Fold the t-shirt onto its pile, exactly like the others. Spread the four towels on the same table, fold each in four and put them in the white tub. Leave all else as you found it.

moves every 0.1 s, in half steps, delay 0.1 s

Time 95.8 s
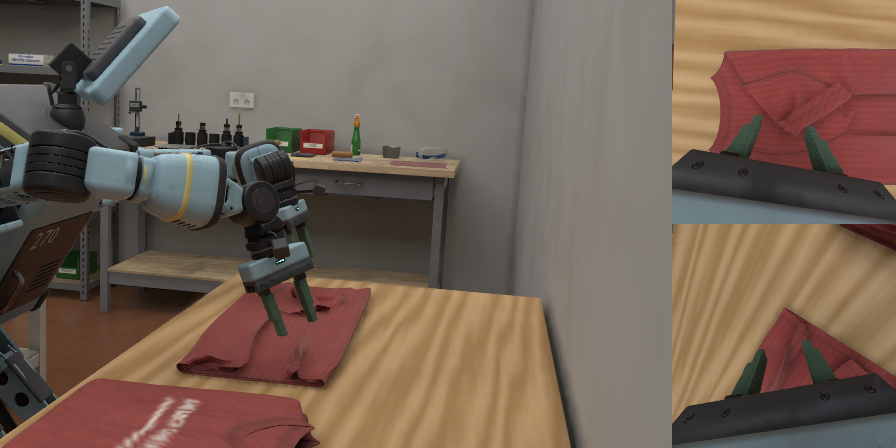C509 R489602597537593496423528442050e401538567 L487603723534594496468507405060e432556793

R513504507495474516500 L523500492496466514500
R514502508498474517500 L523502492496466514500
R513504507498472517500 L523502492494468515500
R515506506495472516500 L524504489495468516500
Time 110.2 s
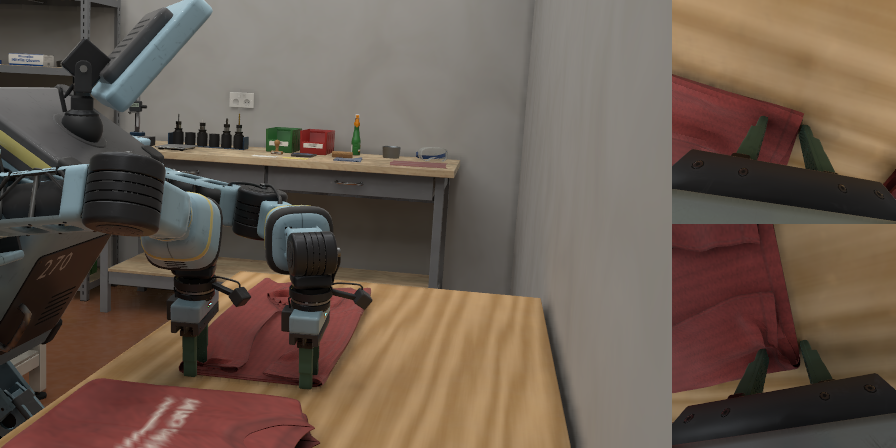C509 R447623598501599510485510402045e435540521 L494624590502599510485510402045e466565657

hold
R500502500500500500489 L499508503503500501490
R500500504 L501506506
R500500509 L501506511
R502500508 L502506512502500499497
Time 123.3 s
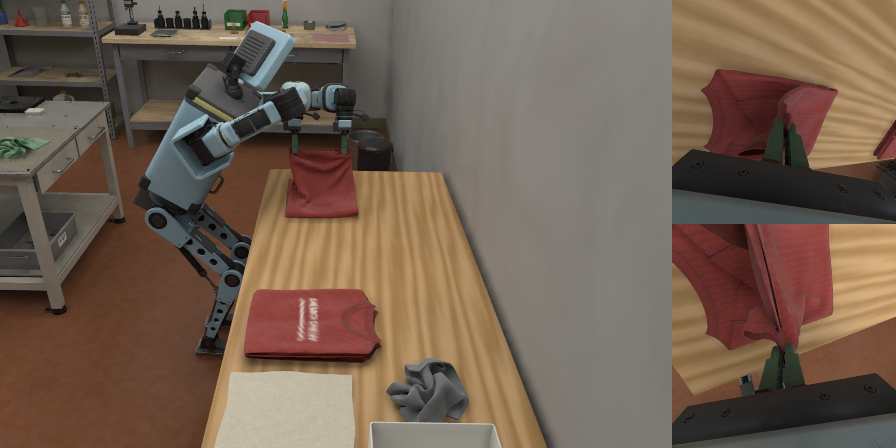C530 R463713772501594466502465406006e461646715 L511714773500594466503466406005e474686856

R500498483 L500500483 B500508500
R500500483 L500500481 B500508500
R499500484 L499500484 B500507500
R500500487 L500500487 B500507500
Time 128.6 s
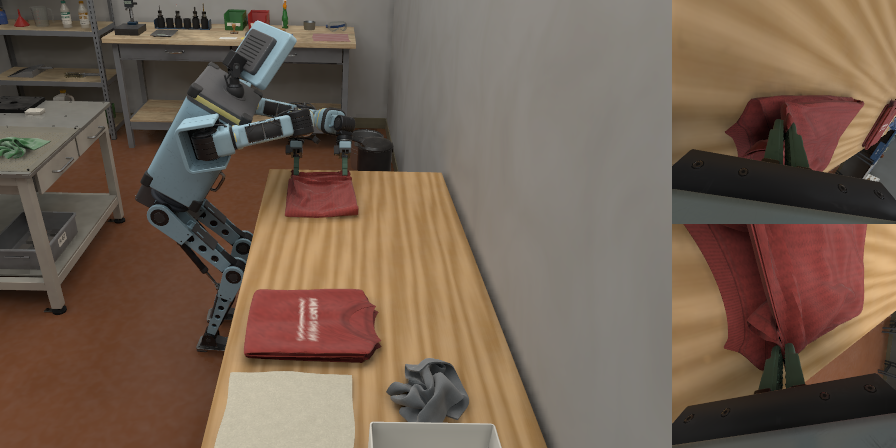C530 R463744789502581442502442419006e468674749 L513746790502581441503441419005e465712884

R498500501498500501500
hold
R500500500
hold
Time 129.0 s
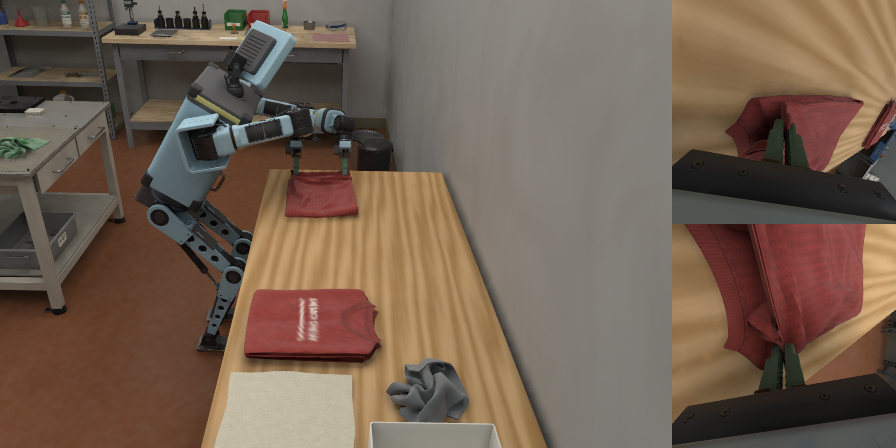C530 R463744789501581441502441419006e468674750 L513745790502581441503441419005e465712884

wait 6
R501502502506500500500 L500502500504500501500
R499504503511500501500 L501504502511500501500
R499504503515500501500 L503506501515500499500
R498506505519500500500 L501506502519500500500
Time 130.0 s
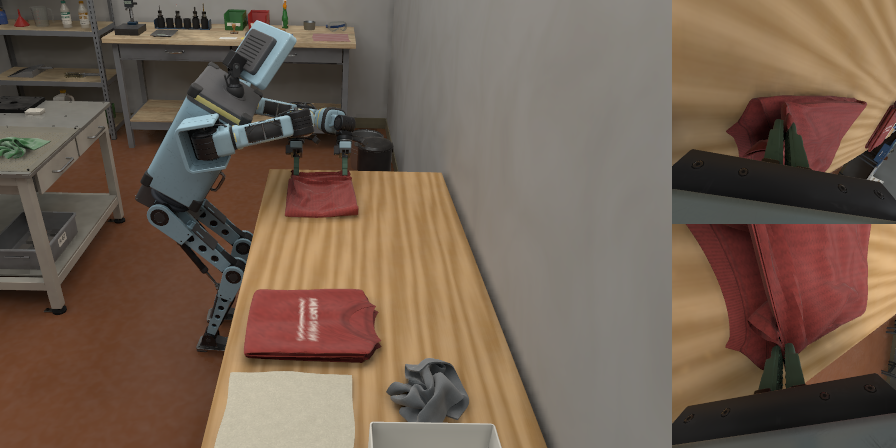C530 R463744790501583445502445417006e469674748 L513746791502583444502444417005e466711882

R498506505522500501500 L501506504523498500500
R497508503523500500500 L501508504523498500500
R499508504523500500500 L503506503523500500500
R498506505524500502500 L501506504524500502500
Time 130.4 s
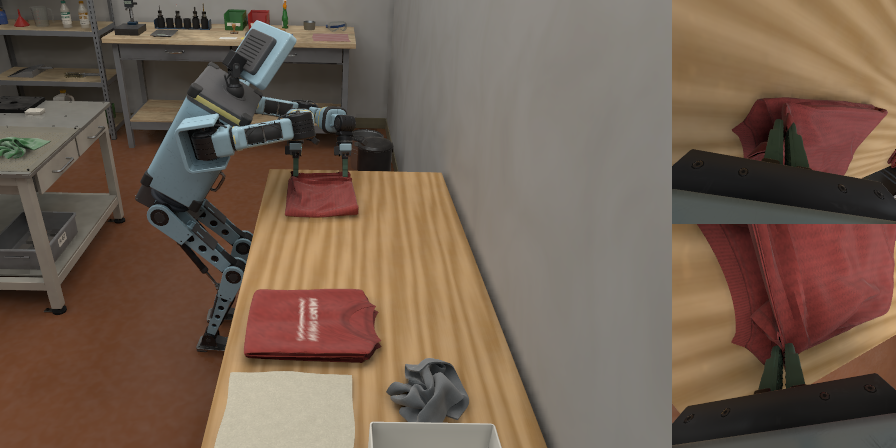C530 R462746791502591459503459409006e470674740 L513747791502591458503458409005e469707878

R498506505522500501500 L501506504523500500500
R498506505519500500500 L501506504521500499500
R498504505515500501500 L501504504515500501500
R499502503511500502500 L501502504511500501500
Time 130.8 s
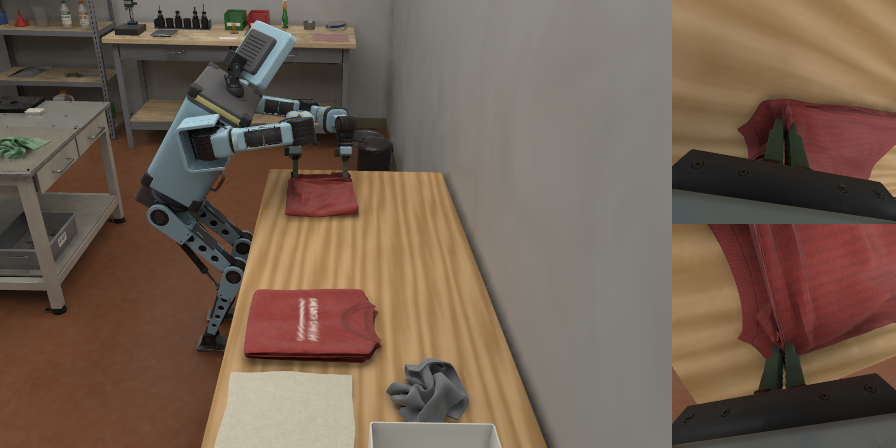C530 R462747792501597474503474403006e472675732 L513749792501597474503474403005e472703871

R500500500506500500500 L501500502506500500500
hold
hold
hold
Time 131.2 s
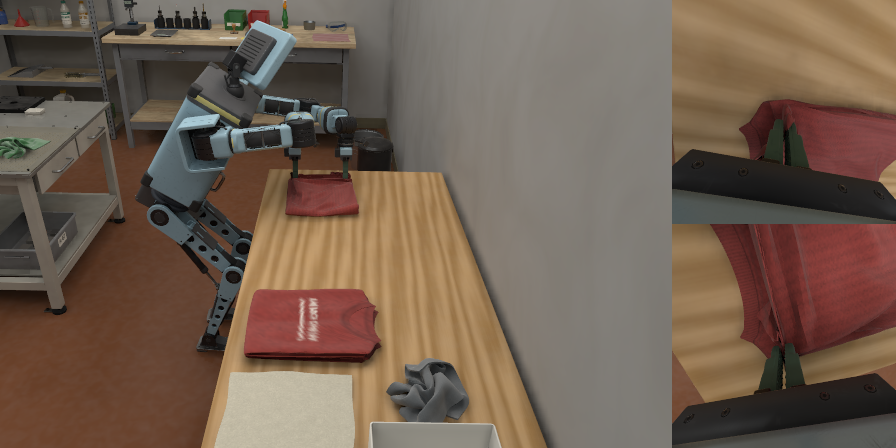C530 R462747792501598479503479402006e472676729 L513749792501598479503479402005e472702869

hold
hold
R499502503
hold
hold
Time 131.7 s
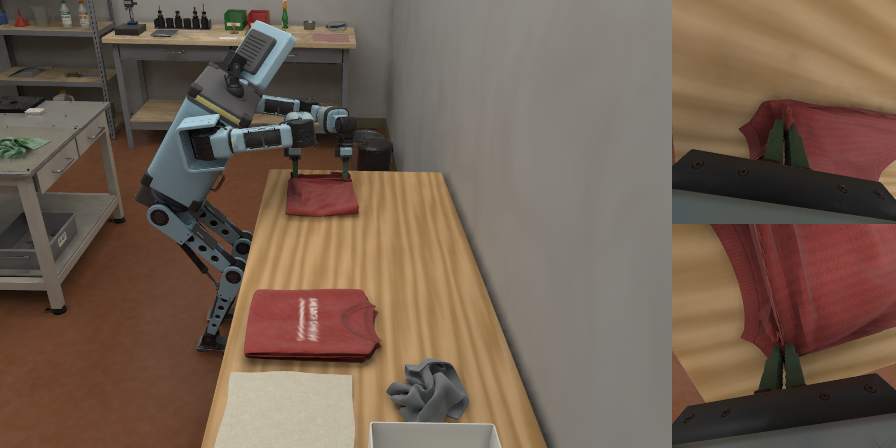C530 R462748792501598479503479402006e472676729 L513749792501598479503479402005e472702869

hold
R499502509501500502540 L499504511500500500540
R498502520501500502540 L499506522500500500540
R496504525500500500540 L500506525500498500538
R497504522500500500527 L499504522
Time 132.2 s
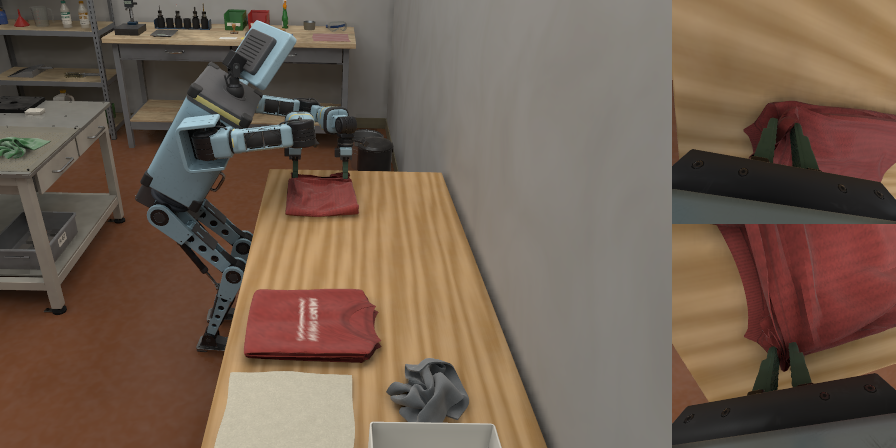C530 R462748794500598479503479402023e472677731 L513750794501598479503479402027e472703871

R499502511 L498502513
hold
R500500500
hold
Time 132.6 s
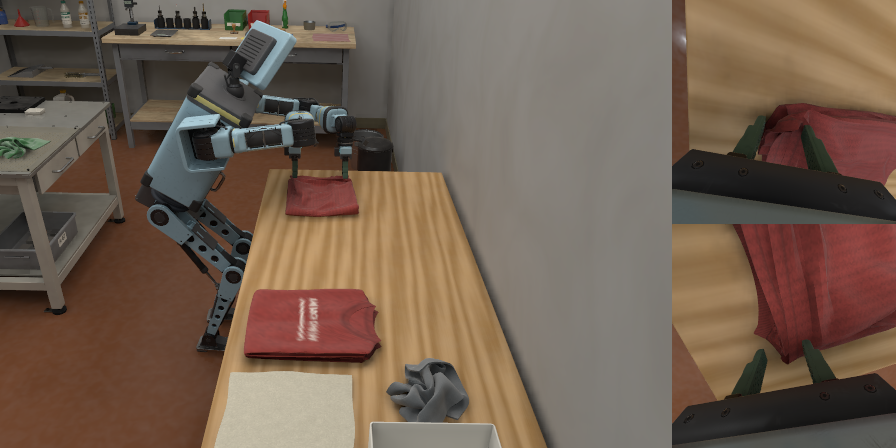C530 R461749797500598479503479402050e472677734 L513750798501598479504479402050e471703874

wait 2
R502506499500500500504 L501506496502500499504
R503512497 L500512494
R502514495 L500514494500502500500
R501512496 L500512494e501498496
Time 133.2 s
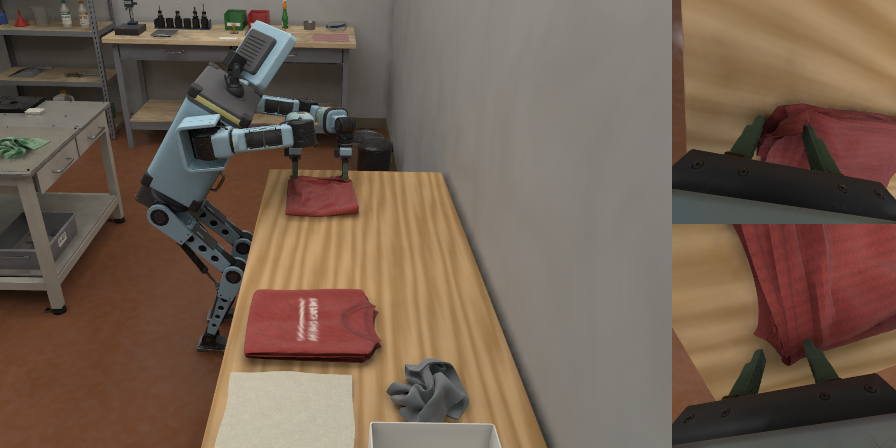C530 R462750797500598479503479402054e472678734 L513751797501598480504480402054e471704873

R499508498 L501508496
hold
hold
hold
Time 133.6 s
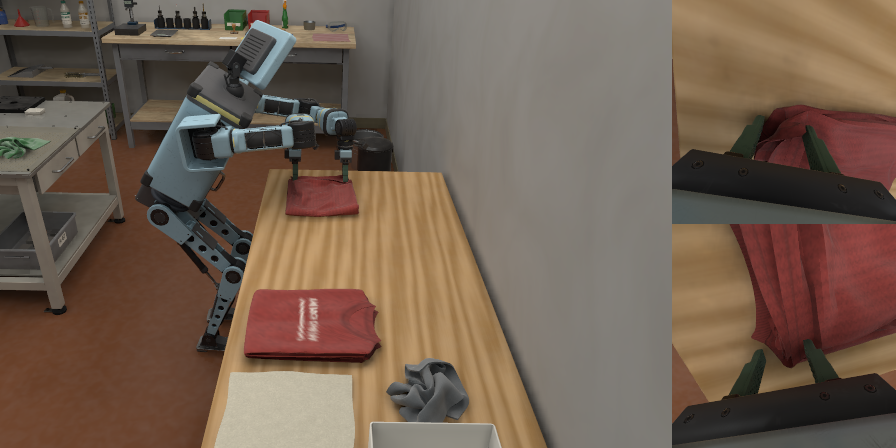C530 R462752796500598479503479402054e472679734 L513753796501598479503479402054e471703873

hold
hold
hold
L499502503
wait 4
R502502499
R502504499 L499504498
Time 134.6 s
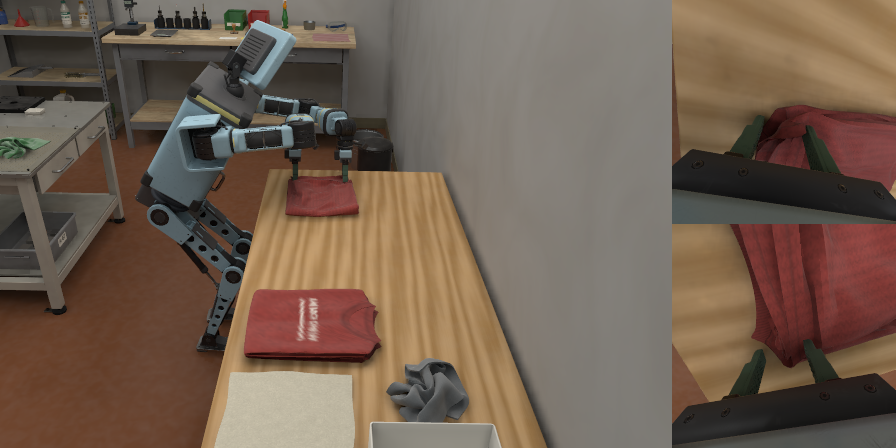C530 R462752796500598479503479402054e472679734 L513753796501598479503479402054e471704873

R500506500 L499508498
R499506498 L501508497
R499506498 L501506497
R501508497 L501508497500500500497
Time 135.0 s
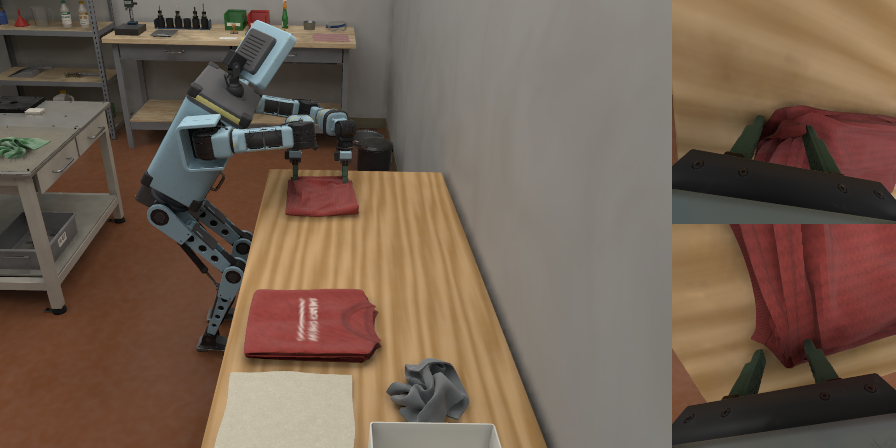C530 R462753796500598479503479402054e472680734 L513754796501598480503479402054e471704873

R501508497 L499508498500500500509
R501508497
hold
hold
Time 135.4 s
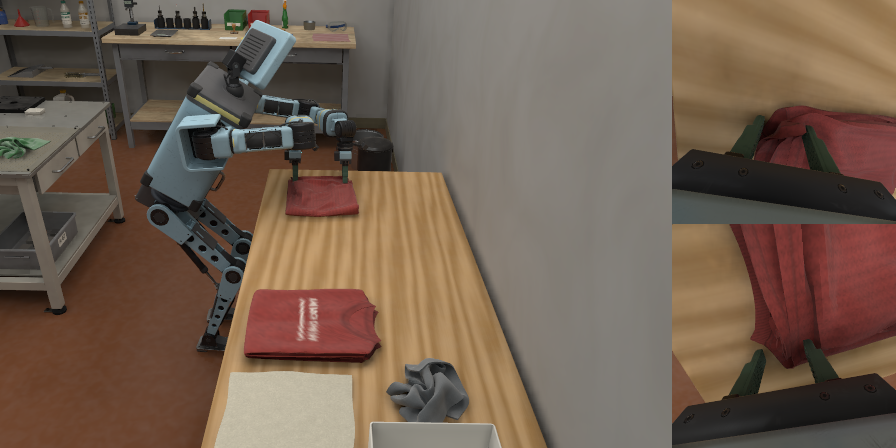C530 R462753796501598480503480402053e472680733 L513754796501598480503480402054e471704872

R501506497
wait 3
R501506496498500501489 L501508496498500501490
R501504491 L501506491498500501490
R502504487 L500506487498500501490
R501502491497500499497
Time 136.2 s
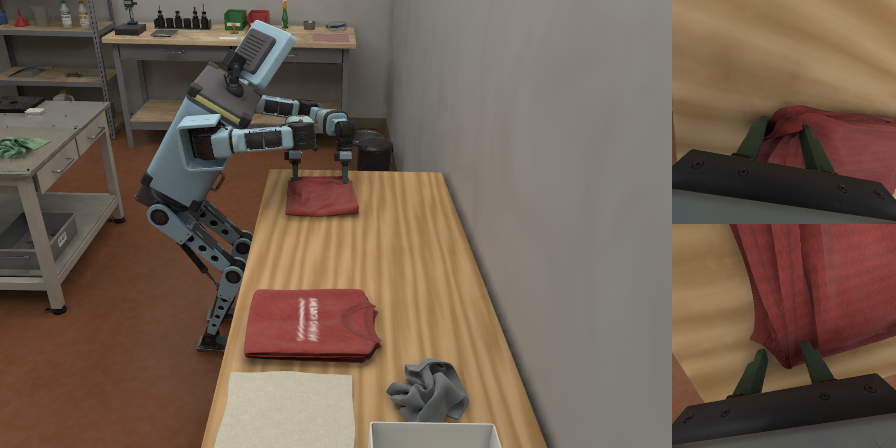C530 R462753796500598480503480402042e472680732 L513754795501598480503480402044e471704872

L501504496
hold
hold
hold
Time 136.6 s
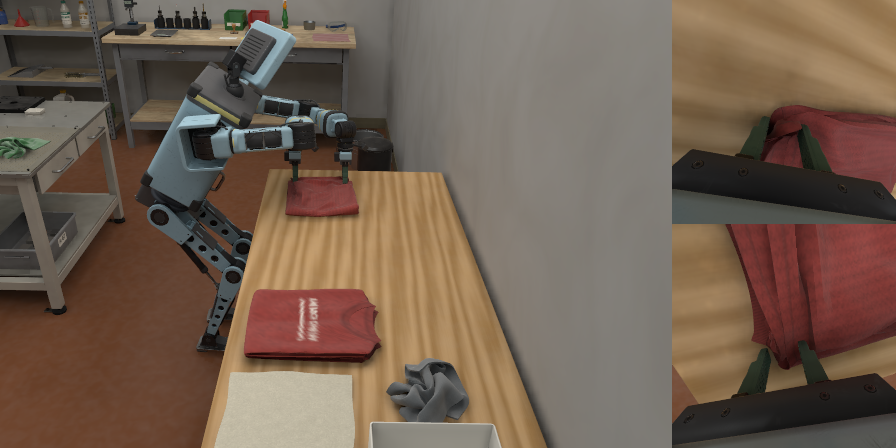C530 R462753794501598479503479402040e472680732 L513755794501598479503479402040e471704871

hold
R501502497501500502490 L501504497500500500490
R502504493 L502504493
R501504491 L502504493
hold
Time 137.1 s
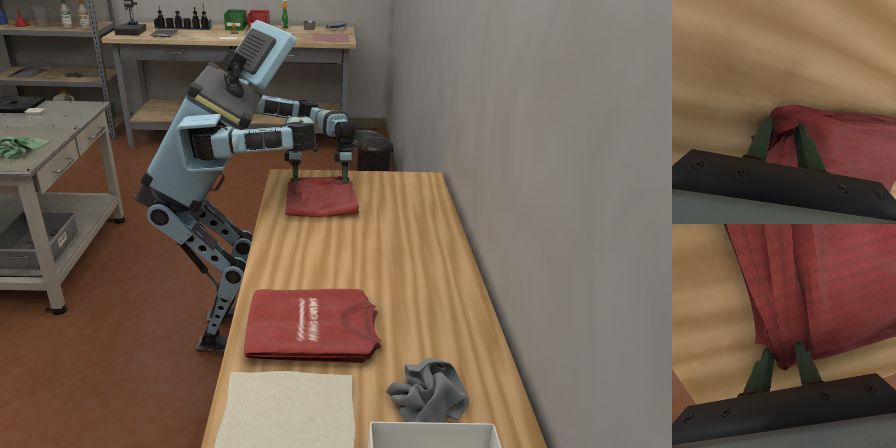C530 R462754794500598479503479402030e472680731 L513755793501598479503479402030e471704871

L499504498
hold
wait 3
R501502496500500500490 L501504497501500502490
R501502491 L501504491
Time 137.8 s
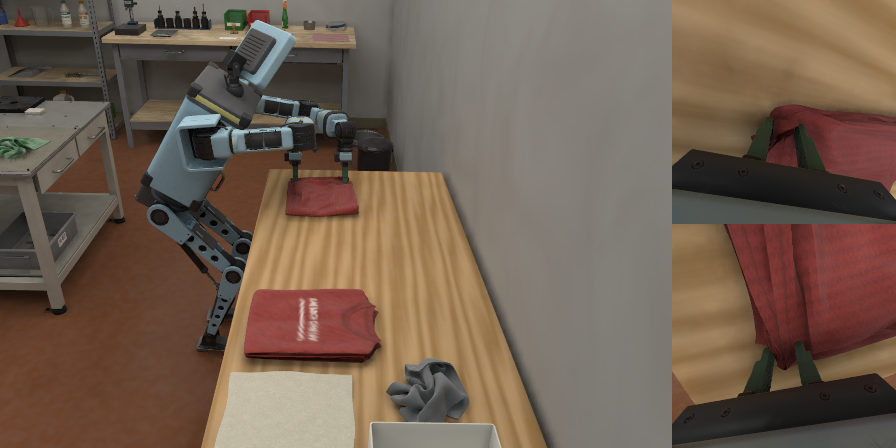C530 R462753793500598479503479402030e472680731 L513755793501598479503479402030e472704870

R501504491 L501504491
R501504496 L501504497502500499497
hold
L500506500
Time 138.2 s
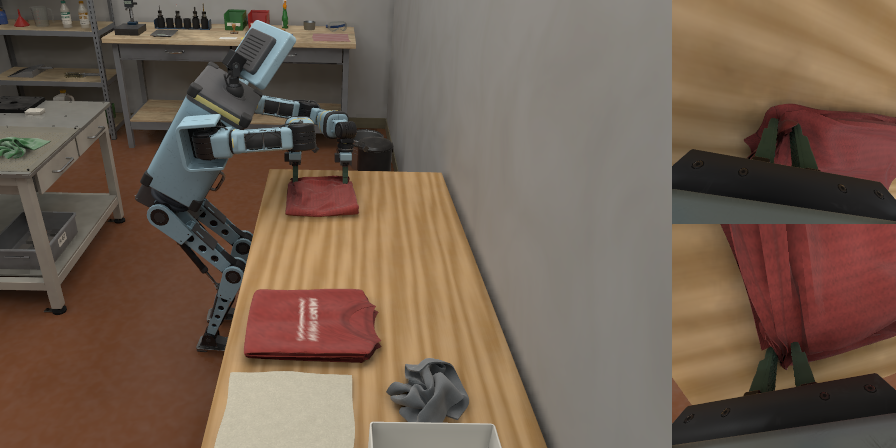C530 R462753792501598479503479402020e472680730 L513754792501598480502480402018e472704869

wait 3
R501504496500500500490 L500506500501500502491
R501504491500500500490 L501506497501500502491
R499506492500500500493 L501506496500500500494
R501506496500500500494 L501506497500500500495
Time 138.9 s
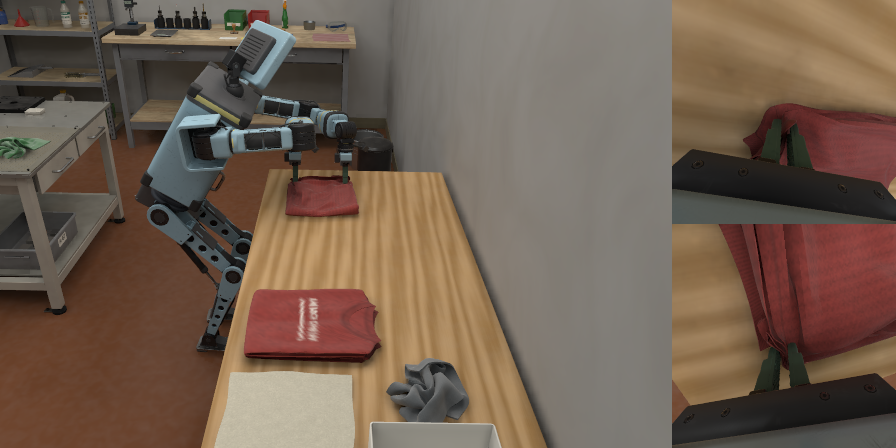C530 R462753791501598479503479402012e472680729 L513754791500598479503479402010e472704868

R501506497498500501494 L500508500
R499506498499500503495
hold
hold
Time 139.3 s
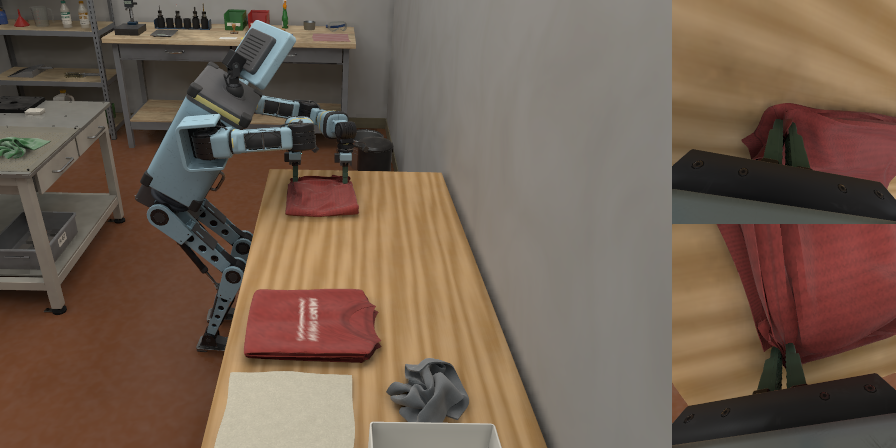C530 R462753791501598479503479402007e472679729 L513754791501598479502479402006e472704868

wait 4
R499502498 L500502500
R501496496 L500496500
R501488496 L501486497
R499478498 L501478496502500499490
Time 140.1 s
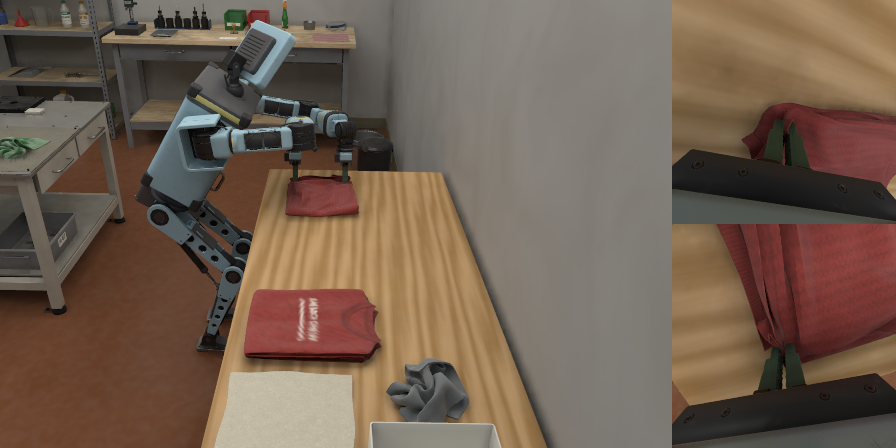C530 R462752791501598479504479402006e472679729 L513754791501598479503479402005e472704868

R499474498 L501474496
R501474497 L501474497500500500500
R501474497 L501474497
R499476496 L499476498
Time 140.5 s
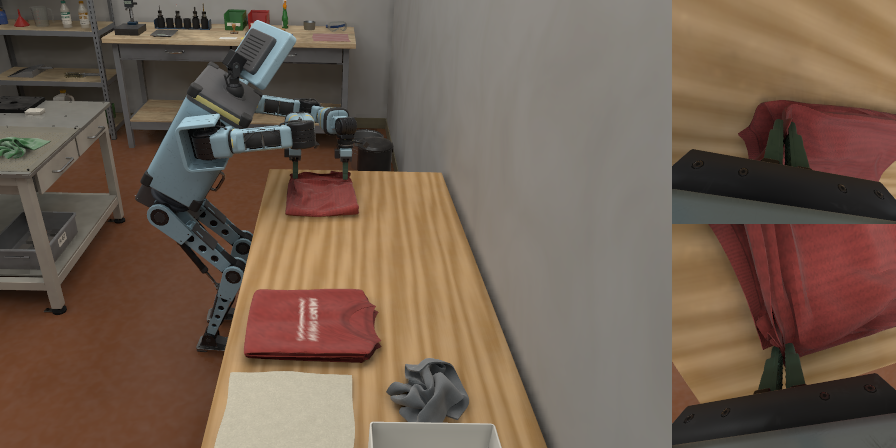C530 R462747790500598479504479402006e472676727 L513748790501598480502480402005e473702867

R499482498 L499480498
R500488500 L500488500
R500494500 L502494499
hold
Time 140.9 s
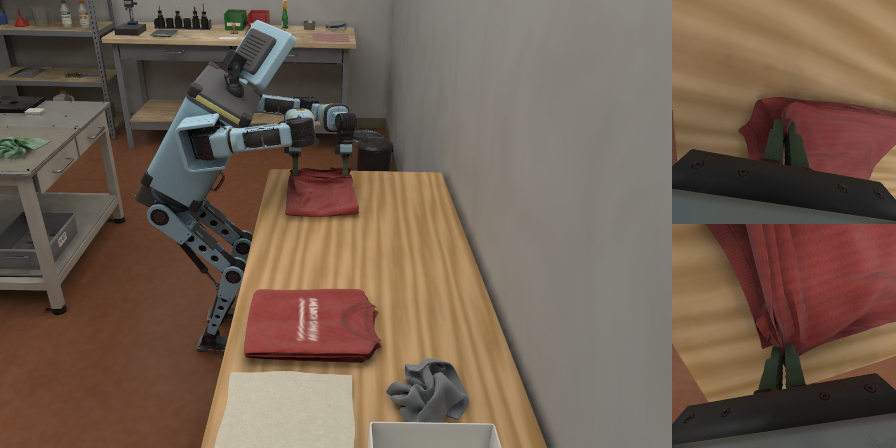C530 R462743790500598479504479402006e471674726 L513744790501598480502480402005e473700867

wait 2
R500500500
hold
R500504500 L499506498
R500512500 L499510498502500499500
R501518502 L501516496504498501500
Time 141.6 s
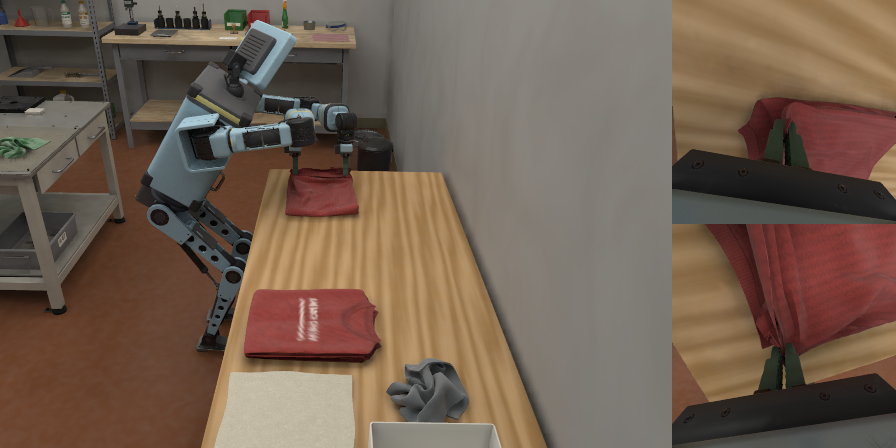C530 R462743790500598479504479402006e471674726 L513744790501598480503480402005e473700866

R501522502 L502520493
R499524503 L502522493504500501500
R499522503 L501520496
R501516502 L501514496502500499500
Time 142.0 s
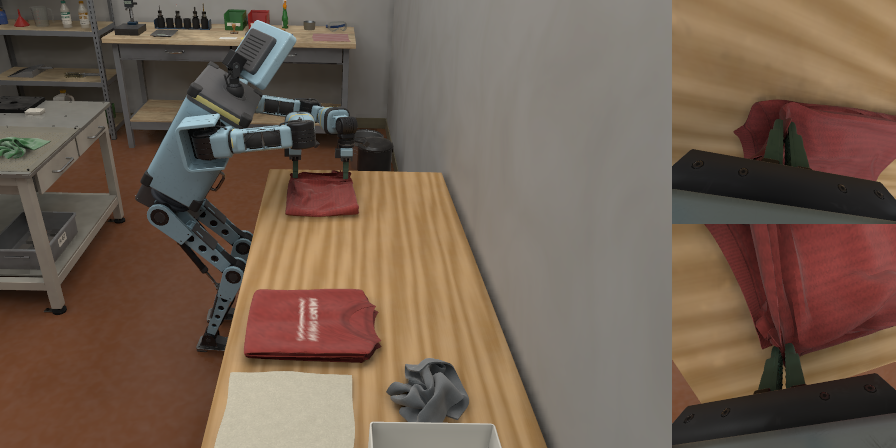C530 R462748790500598479504479402006e472677727 L514748788500599483503483402005e473701864

R501510502 L501508497502500499500
L499504498
hold
hold
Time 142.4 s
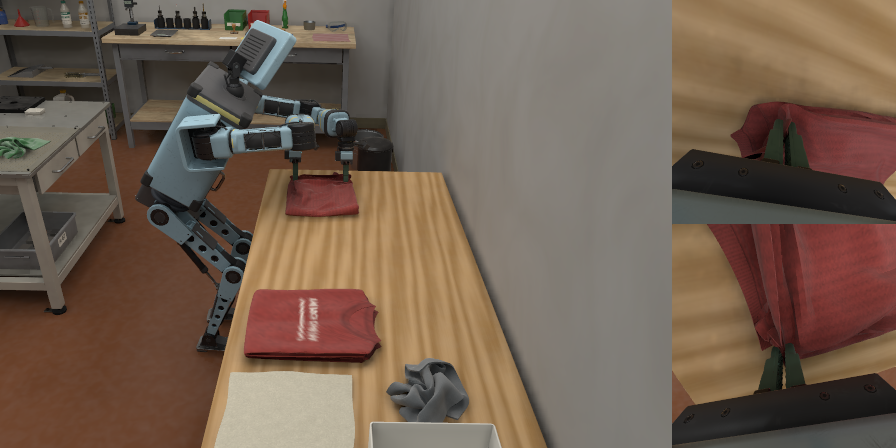C530 R462750790500598479504479402006e472678728 L514750788501599484503484401005e473702863

L501500502500500500540
L499502511500500500540
L501502521500500500540
L500502525
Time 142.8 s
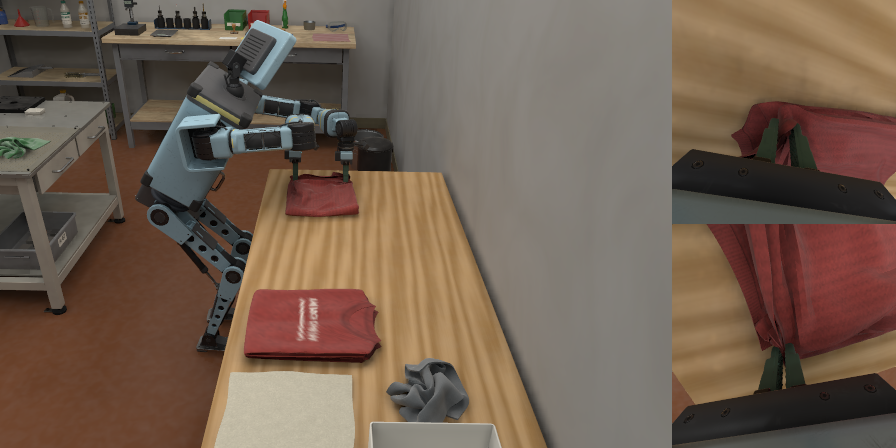C530 R462750790500598479504479402006e472678728 L513751789501599484503484401024e473702864

L500502523e497494522
L500502513
L499500504
hold
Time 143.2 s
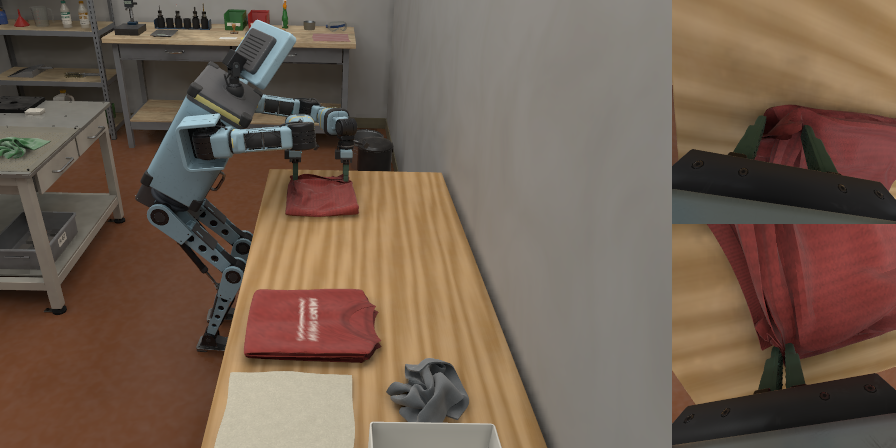C530 R462750791500598479504479402006e472678728 L514751793501599484503484401049e473701868

L500500500
hold
L499504496
L497508492
L497510491
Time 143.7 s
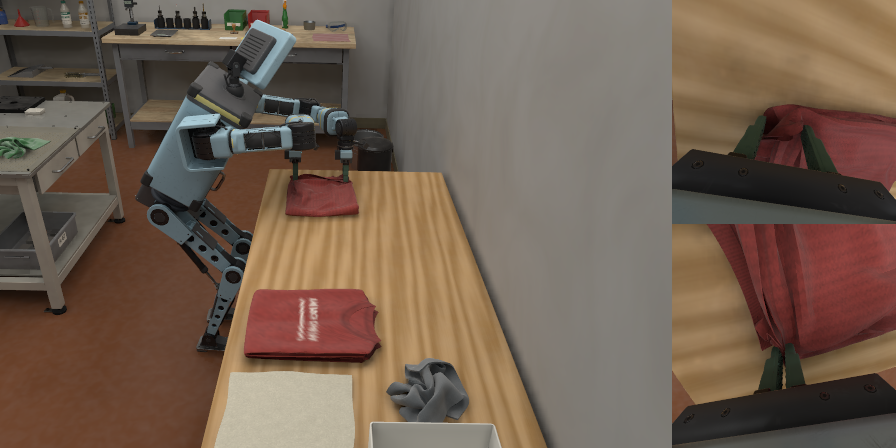C530 R462750790500598479504479402006e472678728 L513752793501599484503484401050e473702868

L497508491
L498504494
hold
L500500500
